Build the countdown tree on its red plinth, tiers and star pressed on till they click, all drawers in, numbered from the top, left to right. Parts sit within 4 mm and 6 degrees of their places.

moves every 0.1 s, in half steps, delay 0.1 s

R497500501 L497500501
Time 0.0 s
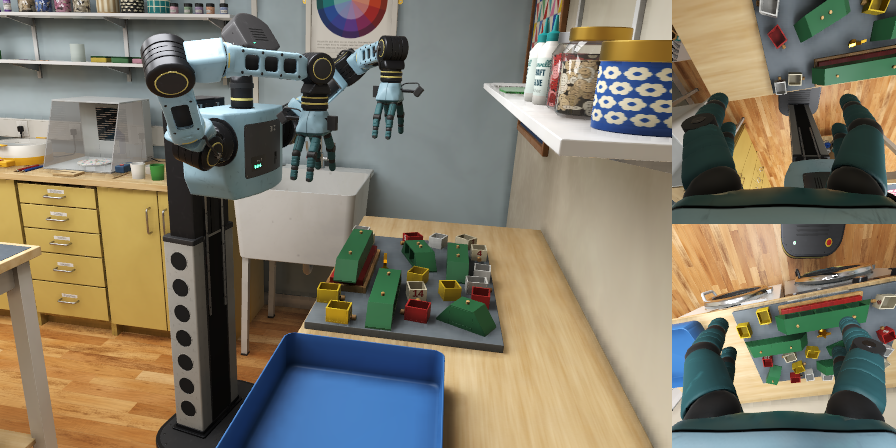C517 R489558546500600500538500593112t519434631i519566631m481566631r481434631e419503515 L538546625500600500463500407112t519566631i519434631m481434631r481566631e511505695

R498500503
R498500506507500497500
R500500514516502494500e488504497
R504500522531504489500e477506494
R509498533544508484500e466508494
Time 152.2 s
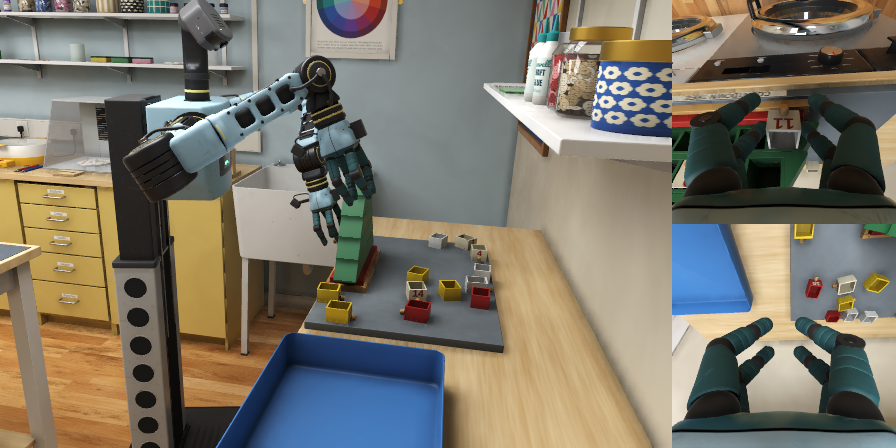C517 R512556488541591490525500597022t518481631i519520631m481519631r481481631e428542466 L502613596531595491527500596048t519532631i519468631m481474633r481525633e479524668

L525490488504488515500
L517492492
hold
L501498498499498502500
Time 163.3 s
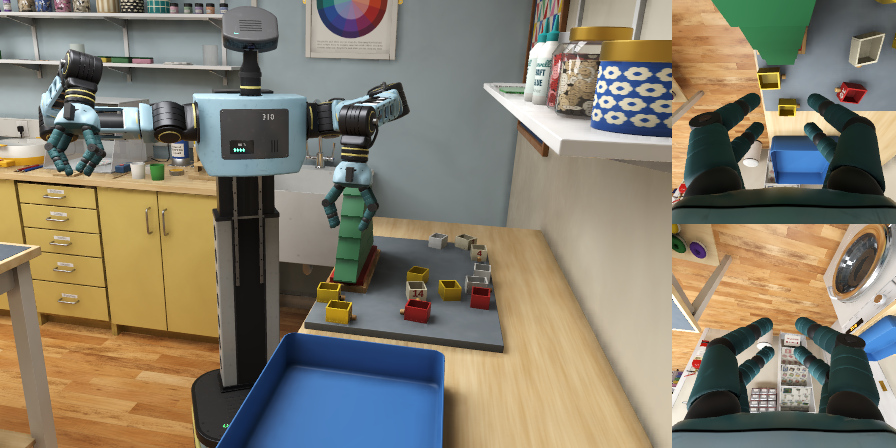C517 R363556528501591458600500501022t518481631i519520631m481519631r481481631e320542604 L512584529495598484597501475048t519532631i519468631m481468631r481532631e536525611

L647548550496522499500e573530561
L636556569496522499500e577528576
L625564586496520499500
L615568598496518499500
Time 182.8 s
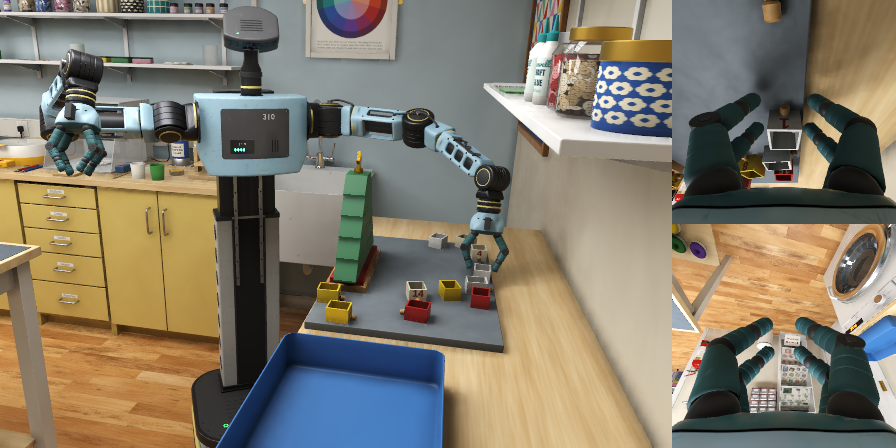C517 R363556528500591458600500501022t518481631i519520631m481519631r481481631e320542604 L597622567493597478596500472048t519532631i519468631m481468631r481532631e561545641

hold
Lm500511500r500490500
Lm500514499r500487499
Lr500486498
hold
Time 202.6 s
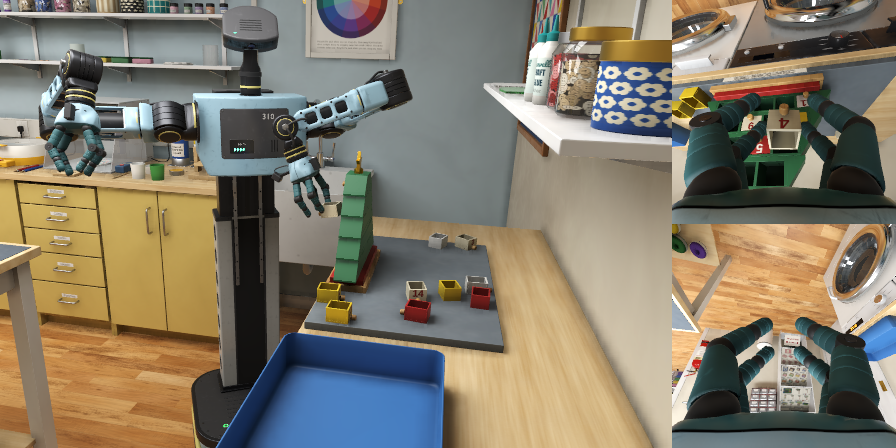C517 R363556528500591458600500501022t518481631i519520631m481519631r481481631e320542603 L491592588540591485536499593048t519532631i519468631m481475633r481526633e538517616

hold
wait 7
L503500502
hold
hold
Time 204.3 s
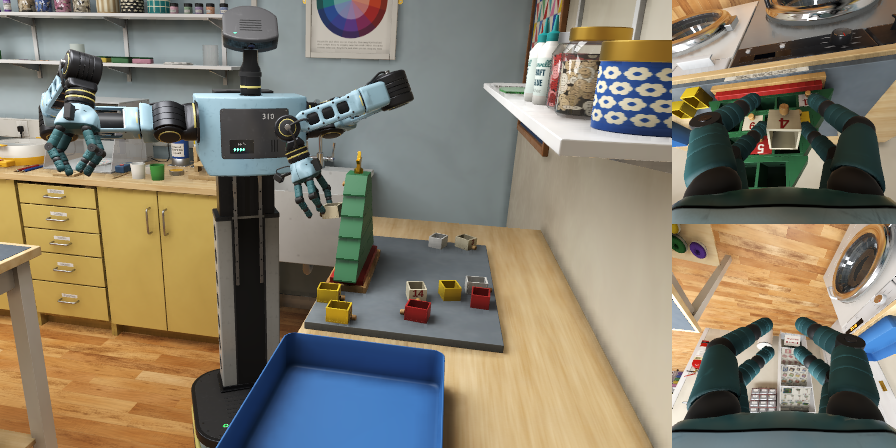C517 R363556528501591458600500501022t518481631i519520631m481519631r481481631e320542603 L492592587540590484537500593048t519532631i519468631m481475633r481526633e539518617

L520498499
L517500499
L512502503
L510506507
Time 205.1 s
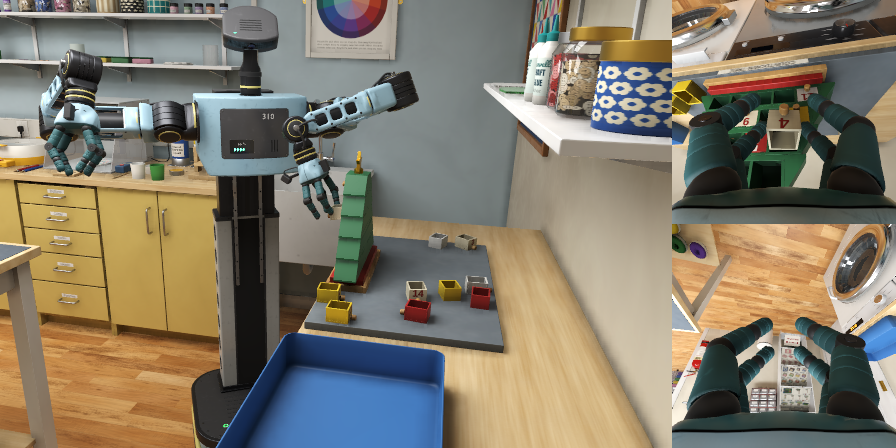C517 R363556528501591458600500501022t518481631i519520631m481519631r481481631e320542604 L497592586539591484536501593048t519532631i519468631m481474633r481526633e544519620

L524484485508480524500
L527486484506480523500
L529488488504484519500
L528492490503488514500
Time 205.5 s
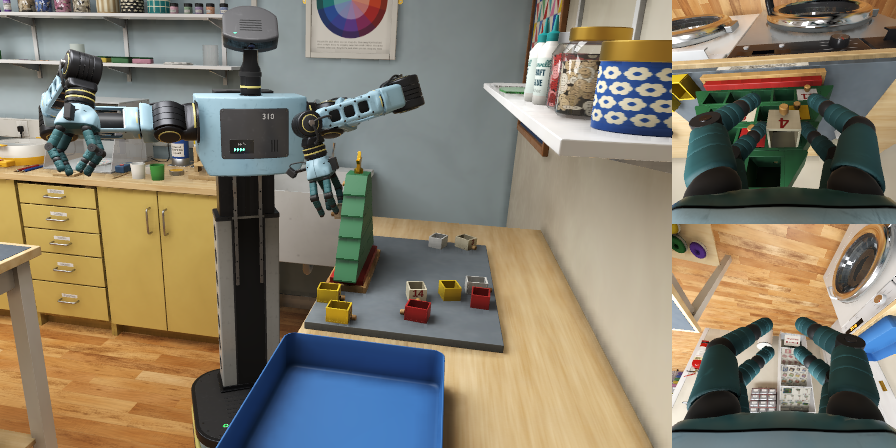C517 R363556528501591458600500501022t518481631i519520631m481519631r481481631e320542603 L500590584529595491526501596048t519532631i519468631m481474633r481526633e549521626

L521494494502492508500
hold
L506498502
hold
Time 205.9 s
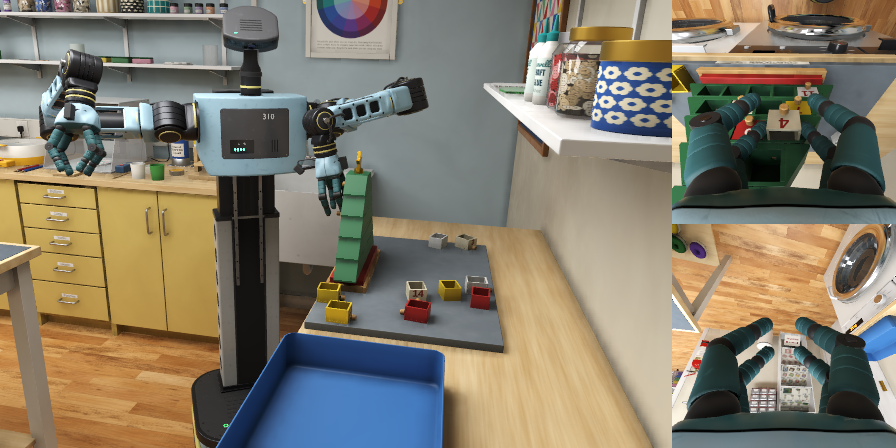C517 R363556528500591458600500501022t518481631i519520631m481519631r481481631e320542604 L503589583523597494521501598048t519532631i519468631m481474633r481526633e552522629

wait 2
Lm500507499r500494499
Lm500501500r500501500
Lt500502500i500498500m500498500r500502500
Lt500505500i500495500m500496500r500504500
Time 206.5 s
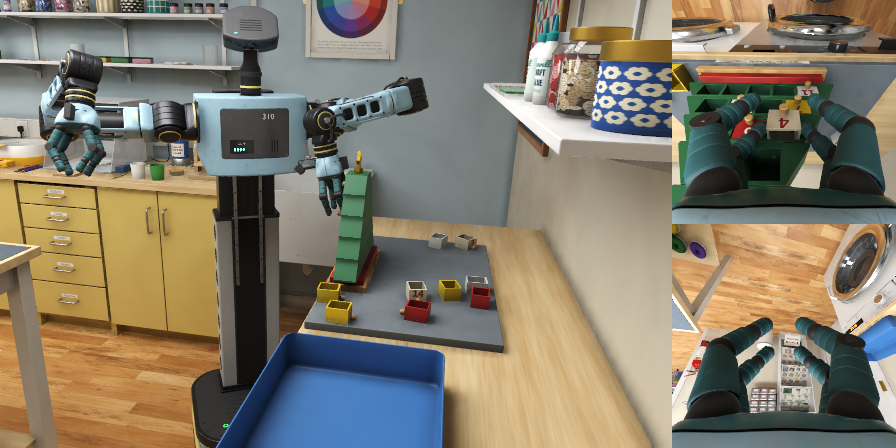C517 R363556528500591458600500501022t518481631i519520631m481519631r481481631e320542604 L504589582523597494521501598048t519532631i519468631m481473633r481527633e552522630

Lt500502500i500498500m500496499
Lt500499500i500501500
Lt500498500i500502500m500493499r500507499
Lm500495499r500505499
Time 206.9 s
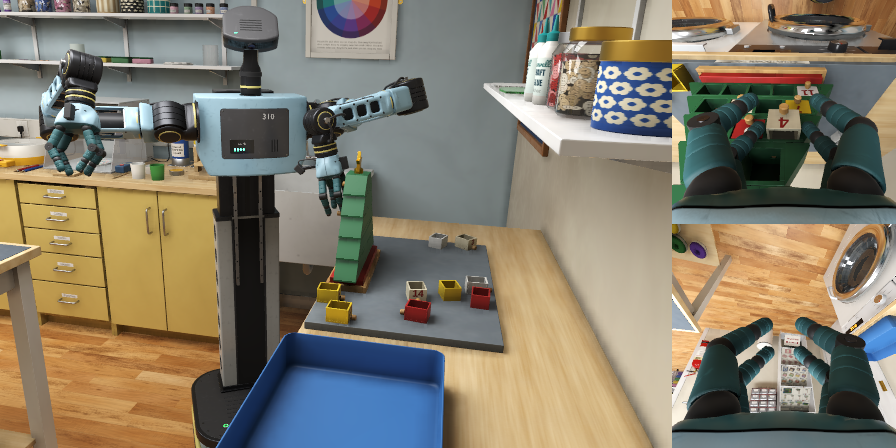C517 R363556528500591458600500501022t518481631i519520631m481519631r481481631e320542604 L504589583523597494521501598052t519534631i519466631m481470633r481530633e552522630

L495500504m500497499
L485500504m500500499r500500499
L471500512m500501499
L459504518r500499499
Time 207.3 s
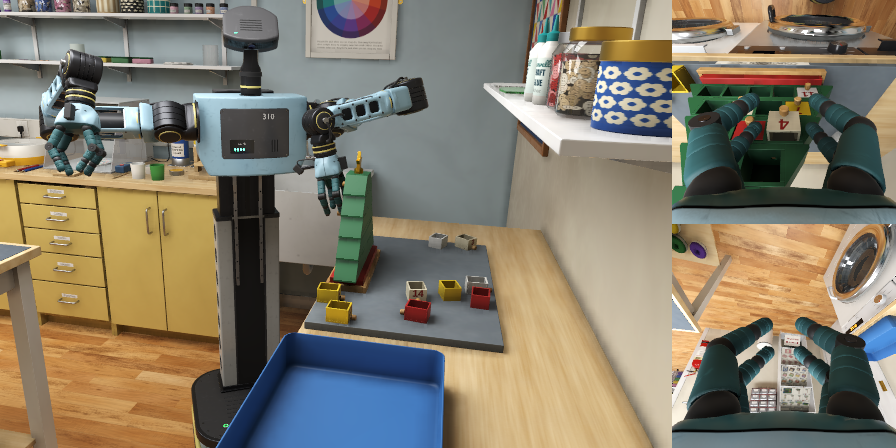C517 R363556528500591458600500501022t518481631i519520631m481519631r481481631e320542604 L502589583523597494521501598050t519533631i519467631m481466632r481534632e552522629

L460512531e482492481
L472522546499500497500
L491526549498500496500
L509524544499502494500
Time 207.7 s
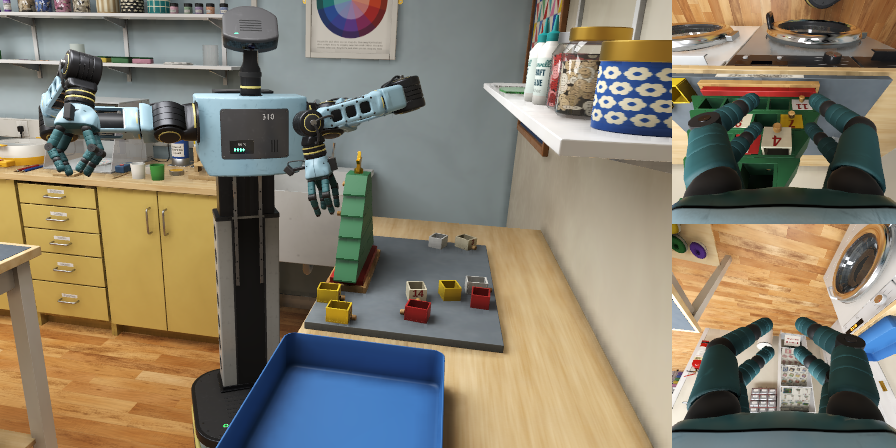C517 R363557528500591458600500501022t518481631i519520631m481519631r481481631e320542603 L496591587524597494521501598050t519533631i519467631m481467631r481533631e549521626

L522516529
L530508513
L532502502
L531500497
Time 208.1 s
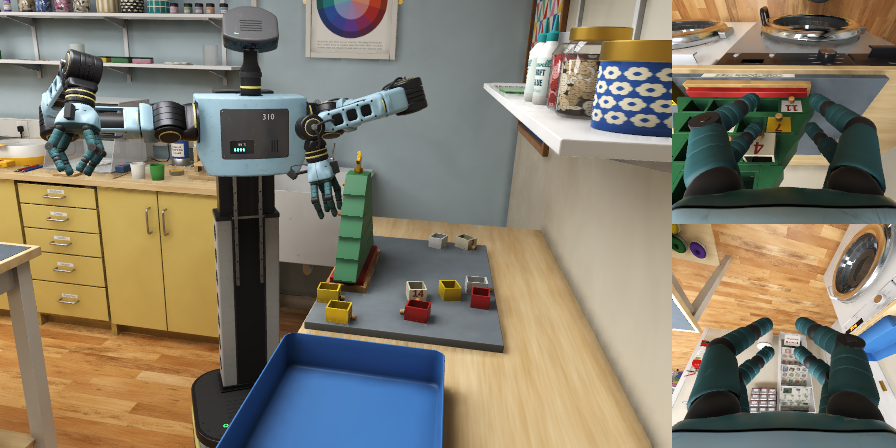C517 R363556528500591458600500501022t518481631i519520631m481519631r481481631e320542603 L499594592526596493522501598050t519533631i519467631m481467631r481533631e551522628

L526498498
L519498501
L512498501
hold
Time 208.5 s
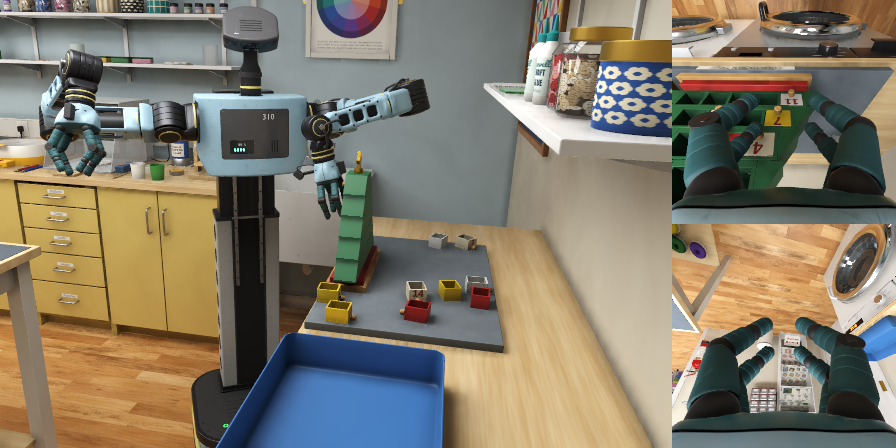C517 R363556528500591458600500501022t518481631i519520631m481519631r481481631e320542603 L503594591526596494521501598050t519533631i519467631m481467631r481533631e553523631

hold
hold
L492500504t500499500i500502500m500502500r500498500
L483498511500496500500t500495499i500507499m500507499r500493499
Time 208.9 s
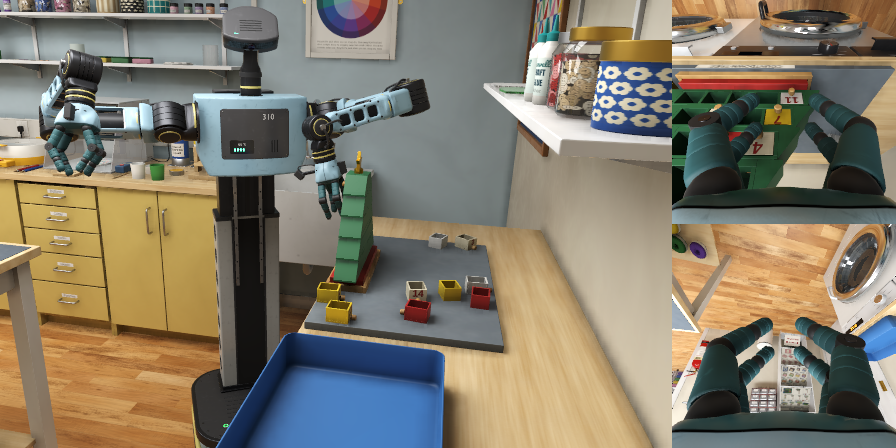C517 R363556528500591458600500501022t518481631i519520631m481519631r481481631e320542603 L504594591526596494521501598050t519533631i519467631m481467631r481533631e554523632

L476486522500488500500t500492499i500512498m500513498r500488498
L476472537500474500500t500499500i500499500m500499500r500501500
L493452553500452500500t500503501m500496501
L519436568501430498500m500493501e514476543
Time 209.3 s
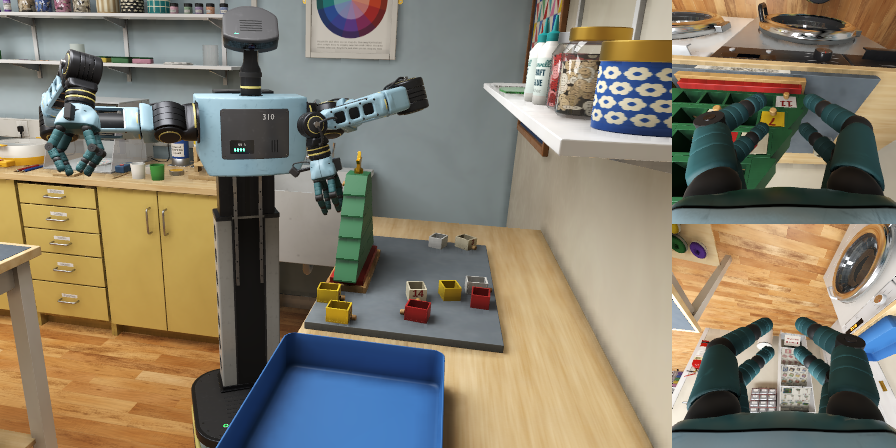C517 R363556528500591458600500501022t518481631i519520631m481519631r481481631e320542603 L500592593527596495516501599037t519528631i519475630m481475630r481525630e552522630

L558432572501410498500t500502500e533484580
L590436567501398498500
L621456552500394500500
L643478535502394501500
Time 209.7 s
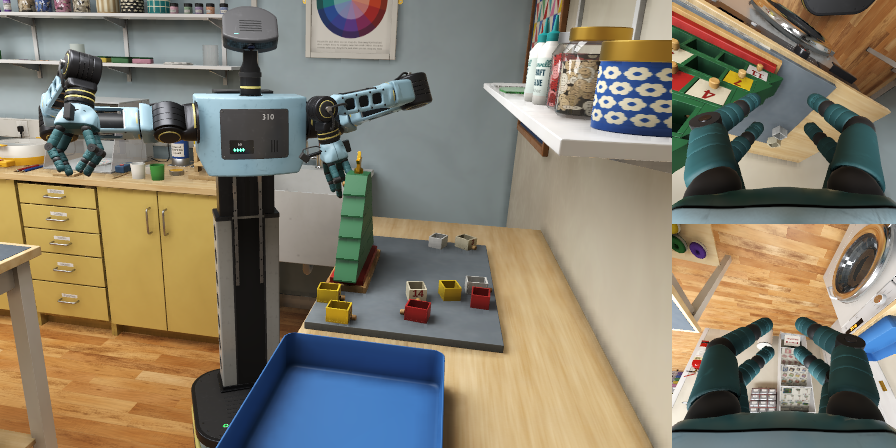C517 R363556528501591458600500501022t518481631i519520631m481519631r481481631e320542603 L509581605526596508466501594047t519532631i519468631m481468631r481532631e556519640

L655502520503400499500
L662522510503404499500
L663536505502410497500
L664546503502412497500
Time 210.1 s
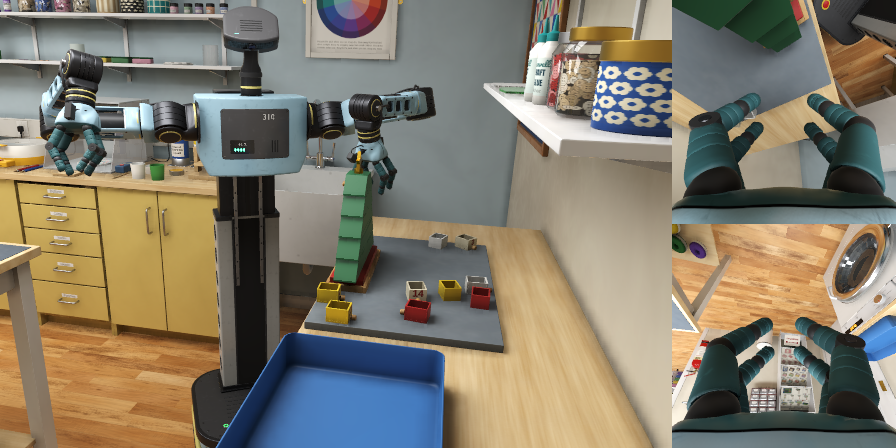C517 R363556528501591458600500501022t518481631i519520631m481519631r481481631e320542603 L533581608516597521422499562048t519532631i519468631m481468631r481532631e564529659

L663552505502414497500
L663558505502414497500
L661560507499416497500
L659562510498416496500e499512509
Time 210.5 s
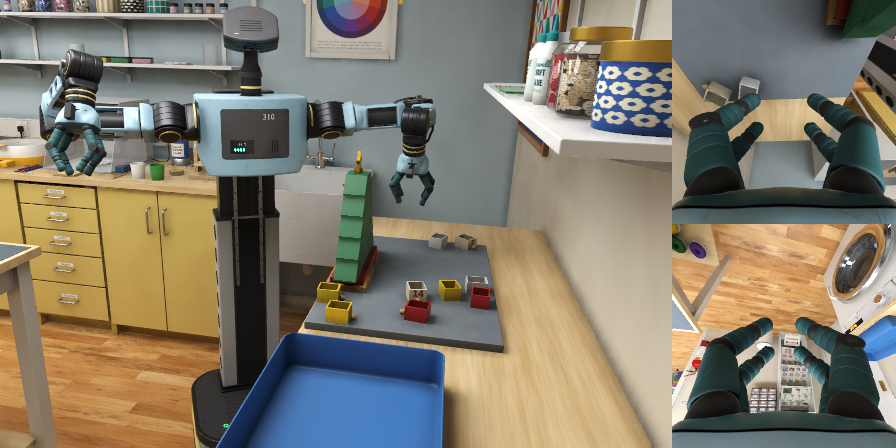C517 R363556528501591458600500501022t518481631i519520631m481519631r481481631e320542603 L558589608504596528402498519048t519532631i519468631m481468631r481532631e565537668

L660562513496418495500e500504500
L659562515494418494500
L656562515494420494500
L647560514493426493500
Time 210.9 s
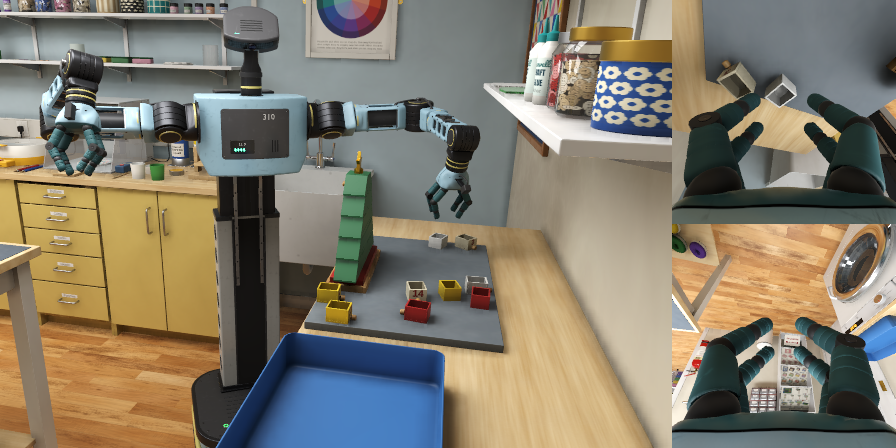C517 R363556528500591458600500501022t518481631i519520631m481519631r481481631e320542603 L583599609491596525404499473048t519532631i519468631m481468631r481532631e565539668

L624560513494438494500
L596556511494452494500
L561546509497468493500
L533534508
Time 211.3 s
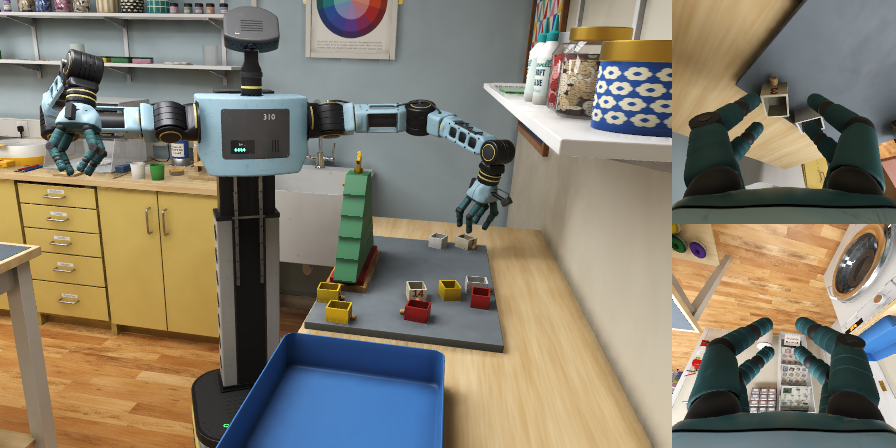C517 R363556528500591458600500501022t518481631i519520631m481519631r481481631e320542603 L602609610485597519418499442048t519532631i519468631m481468631r481532631e565539661

L514520504
hold
hold
L499500502498500499500
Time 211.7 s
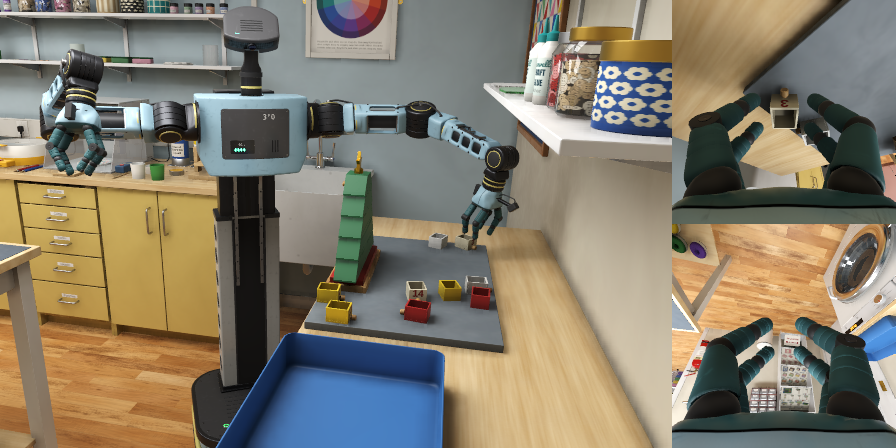C517 R363556528500591458600500501022t518481631i519520631m481519631r481481631e320542603 L605612611486597518421500438048t519532631i519468631m481468631r481532631e565541658

hold
hold
hold
hold
hold
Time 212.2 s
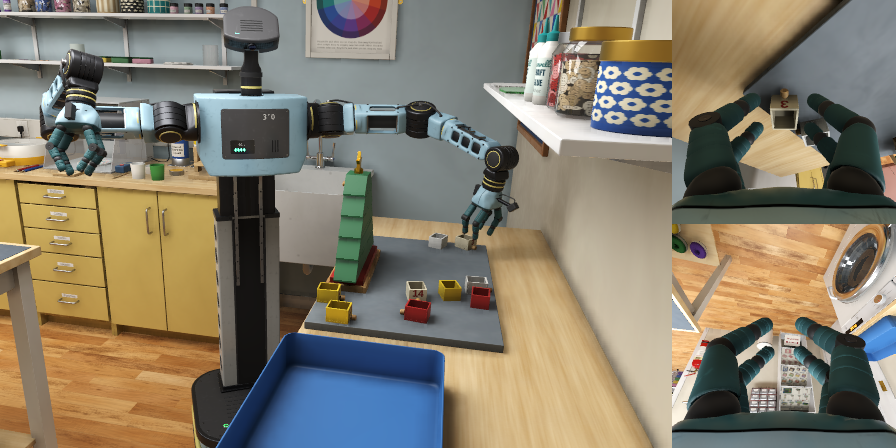C517 R363556528500591458600500501022t518481631i519520631m481519631r481481631e320542603 L604613611486597518421500438048t519532631i519468631m481468631r481532631e565541659

hold
L497498501
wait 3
L498506503
L498516503500498500500
L498532503
L498544503
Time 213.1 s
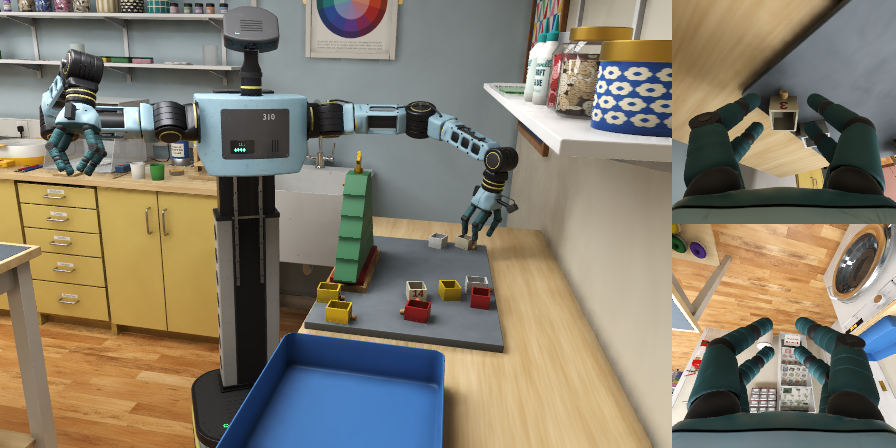C517 R363556528500591458600500501022t518481631i519520631m481519631r481481631e320542603 L604614611486597518421500438048t519532631i519468631m481468631r481532631e565541659

L499544502
L499536502
L499522502
hold
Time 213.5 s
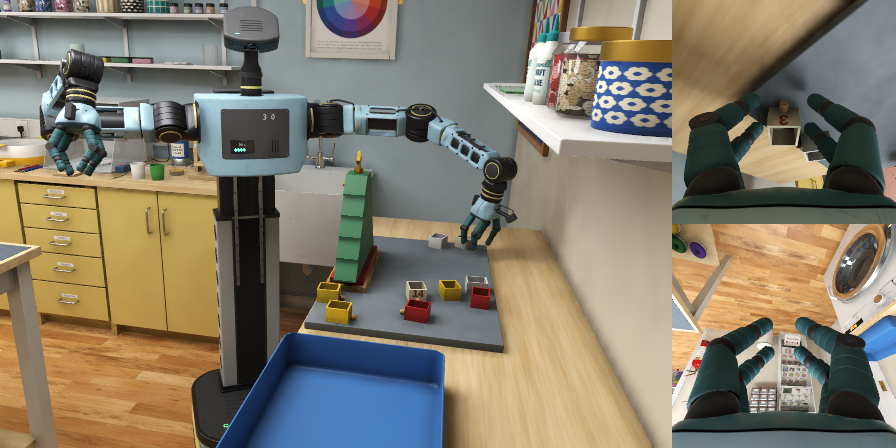C517 R363556528500591458600500501022t518481631i519520631m481519631r481481631e320542603 L604621611486597518422500438048t519532631i519468631m481468631r481532631e565543657

hold
hold
Lm500508500r500492500
Lm500513500r500487500
Lm500512500r500488500
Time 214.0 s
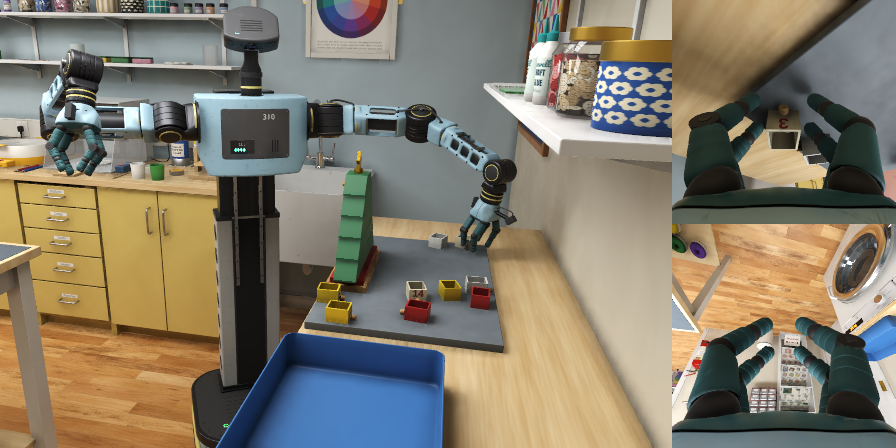C517 R363556528500591458600500501022t518481631i519520631m481519631r481481631e320542603 L604622611486597518422500438048t519532631i519468631m481469631r481531631e565543656

Lr500491500
Lm500513498r500486498
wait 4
L499490502
L498480503
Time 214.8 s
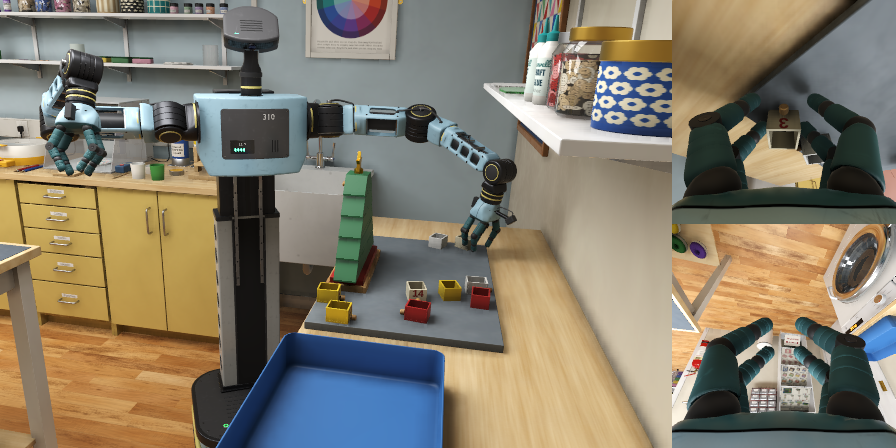C517 R363556528500591458600500501022t518481631i519520631m481519631r481481631e320542603 L604621611486597518422500438048t519532631i519468631m481474633r481525633e565543656

L494458501
L487440501500504500500
L467426499502514501500
L441420499503528502500
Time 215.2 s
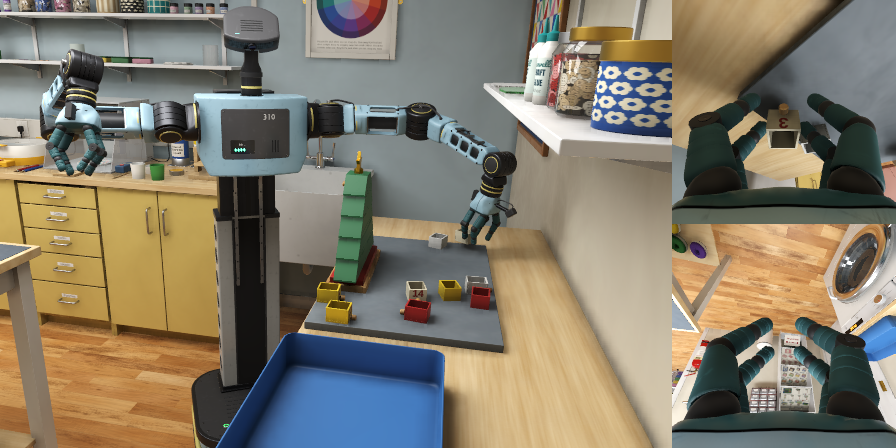C517 R363556528500591458600500501022t518481631i519520631m481519631r481481631e320542603 L603615611486597518421500439048t519532631i519468631m481474633r481525633e565542659

L406424497507544504500
L378430495509556504500
L358436497509566504500
L347438499509572504500
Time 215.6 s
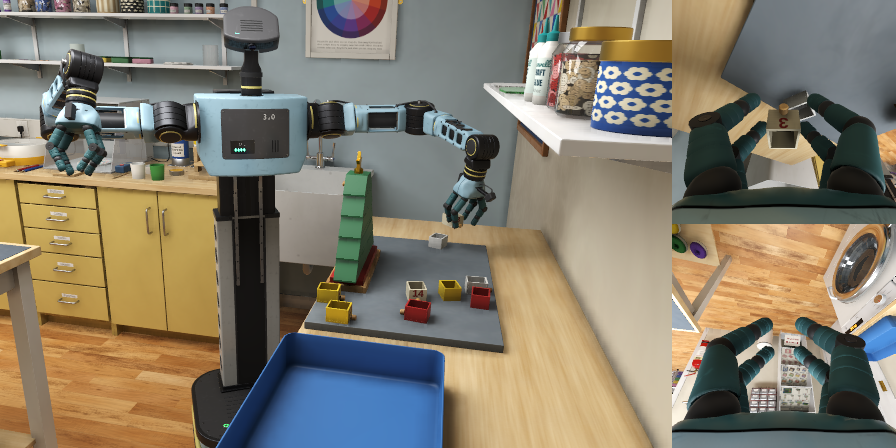C517 R363556528500591458600500501022t518481631i519520631m481519631r481481631e320542603 L589603610490597523409501459048t519532631i519468631m481474633r481525633e565540666

L344440504509576504500
L342440505509576504500
L341444507508578503500
L340446509508578503500
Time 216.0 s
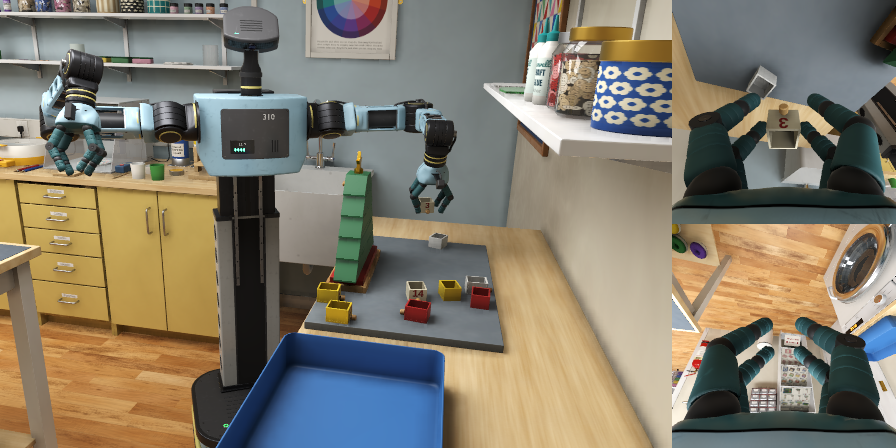C517 R363556528500591458600500501022t518481631i519520631m481519631r481481631e320542603 L564594610501596529400502499048t519532631i519468631m481474633r481525633e565540670

L339448510506580502500e499466458
L339450510506582502500
L340452506506582502500
L340458499507584500500
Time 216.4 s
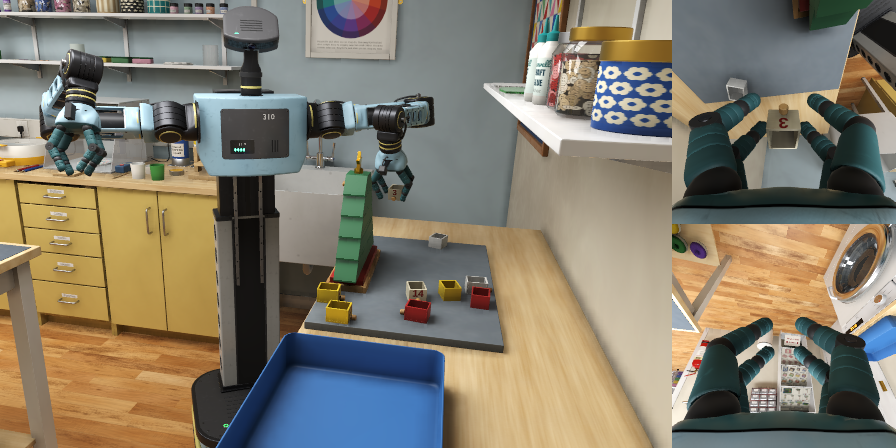C517 R363556528500591458600500501022t518481631i519520631m481519631r481481631e320542603 L539585610515595528410502543048t519532631i519468631m481474633r481525633e565536665

L341464485507586500500e462426369
L343472472507588500500e442424353
L346480453506590499500e420430343
L353488436507592497500e404446345
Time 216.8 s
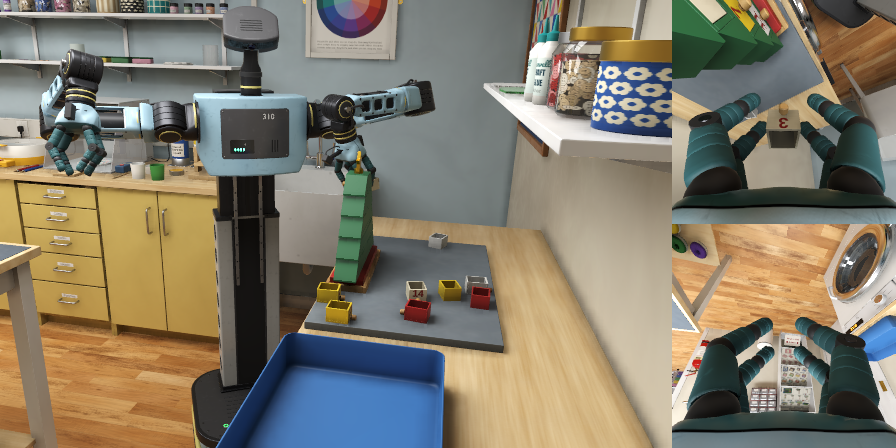C517 R363556528500591458600500501022t518481631i519520631m481519631r481481631e320542603 L515579607529593520439502579048t519532631i519468631m481474633r481525633e560525646

L368496414505594496500e394462357
L381504397505596496500e393482376
L402508384502596497500e404492402
L422510378499594497500
